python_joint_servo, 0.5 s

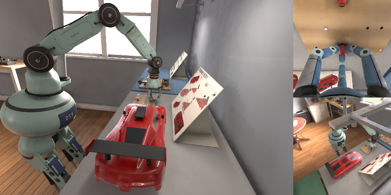R joints -27 46 85 -5 43 -29, 500 263 34, 1 0 -100, 52 86 0, 15, tips 0 -15 146, 14 8 145, -13 8 145. Torso joints 287. Base. Camera 559 -661 432, -10 92 -38, 99 13 4
arm.servo_j([-0.469, 0.801, 1.480, -0.089, 0.743, -0.498])
arm.gripper.move(0.015)
arm.move_thumb(0.000, -0.015, 0.146)
arm.move_index(0.014, 0.008, 0.145)
arm.move_middle(-0.013, 0.008, 0.145)
torso.move(0.287)
base.move(0.000, 0.000, 0.000)

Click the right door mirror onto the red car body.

arm.gripper.move(0.008)
arm.move_thumb(0.000, 0.007, 0.134)
arm.move_index(-0.012, -0.008, 0.127)
arm.move_middle(0.013, -0.008, 0.127)
